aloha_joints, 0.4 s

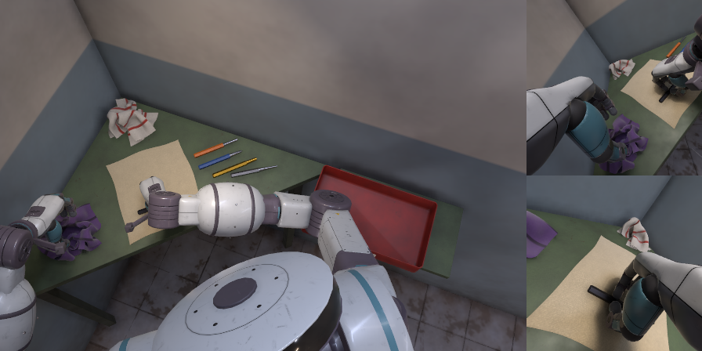R joints 70 14 -70 110 13 -94 69, 618 168 3, 1 5 -100, 100 9 1, 0, tips 24 43 133, 27 70 135, 9 56 79. L joints 29 51 15 133 58 -92 14, 547 380 184, 0 0 -100, -97 24 0, 60, tips 21 -18 153, 30 -98 155, 6 -99 154. Torso joints 454. Base. Camera 38 1 1286, 41 -12 -90, -29 -96 0
[0.508, 0.895, 0.253, 2.329, 1.017, -1.608, 0.250, 0.50, 0.021, -0.018, 0.153, 0.030, -0.098, 0.155, 0.006, -0.099, 0.154, 1.225, 0.240, -1.215, 1.913, 0.232, -1.634, 1.211, 0.00, 0.024, 0.043, 0.133, 0.027, 0.070, 0.135, 0.009, 0.056, 0.079, 0.454, 0.000, 0.000, 0.000]

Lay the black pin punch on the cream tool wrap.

[0.508, 0.895, 0.253, 2.329, 1.017, -1.609, 0.251, 0.50, 0.021, -0.019, 0.153, 0.030, -0.098, 0.155, 0.006, -0.099, 0.154, 1.225, 0.240, -1.215, 1.914, 0.232, -1.635, 1.211, 0.02, 0.024, 0.041, 0.133, 0.027, 0.073, 0.135, 0.009, 0.056, 0.080, 0.454, 0.000, 0.000, 0.000]
